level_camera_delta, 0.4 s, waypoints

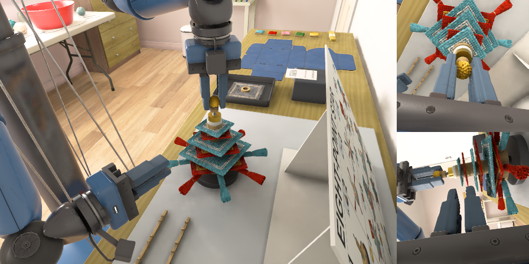R -88 335 351, 72 0 69, 0 100 0, 12. L 16 268 465, 0 100 0, 99 0 11, 21. Base. Camera 473, -3 59 80, 100 6 0

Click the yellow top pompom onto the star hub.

R500500500 L500511500500500500479 B500500500
